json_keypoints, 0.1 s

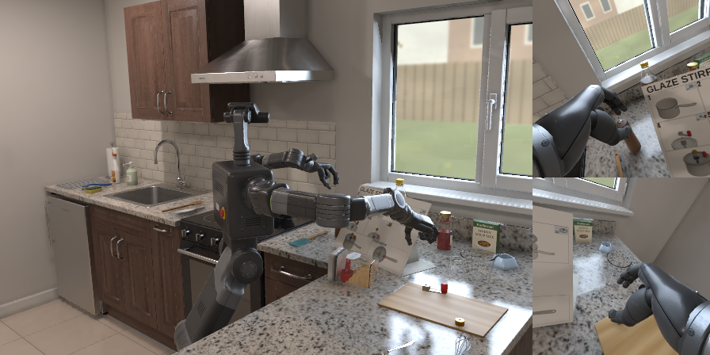R 530 -359 178, 23 32 -92, 95 -30 14, 54, tips 15 13 125, 24 82 126, 6 81 126, -10 40 66, -21 39 59. L 469 219 274, 44 -16 -88, -86 -37 -36, 29, tips 15 -24 124, 24 -68 126, 7 -69 125, -10 -40 66, -21 -39 59. Base. Camera -490 -1790 744, 30 93 -19, 95 -31 -3
{"right": {"points": [502.3, -397.9, 288.0, 495.2, -348.4, 172.8, 565.1, -370.3, 182.9], "thumb": [14.7, 12.5, 124.6], "index": [23.8, 81.6, 125.8], "middle": [6.1, 81.4, 125.7], "ring": [-9.8, 40.3, 65.7], "little": [-21.1, 39.4, 59.5]}, "left": {"points": [416.2, 238.2, 380.3, 448.2, 209.7, 265.5, 490.2, 228.0, 283.2], "thumb": [15.1, -24.4, 124.3], "index": [23.6, -68.4, 125.6], "middle": [6.6, -68.6, 125.3], "ring": [-9.9, -40.0, 66.0], "little": [-21.0, -39.5, 59.3]}, "base": [0.0, 0.0, 0.000]}

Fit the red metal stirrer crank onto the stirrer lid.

{"right": {"points": [529.4, -447.1, 256.4, 514.3, -393.2, 144.0, 585.8, -413.0, 149.5], "thumb": [14.8, 12.2, 124.6], "index": [23.8, 81.8, 125.8], "middle": [6.0, 81.5, 125.7], "ring": [-9.9, 40.0, 66.2], "little": [-20.7, 39.5, 59.1]}, "left": {"points": [416.4, 238.2, 379.9, 448.1, 209.8, 265.1, 490.4, 228.2, 282.8], "thumb": [15.2, -24.4, 124.3], "index": [23.6, -67.8, 125.6], "ring": [-10.0, -39.9, 65.9], "little": [-21.5, -39.5, 58.7]}, "base": [-0.1, 0.0, 0.000]}
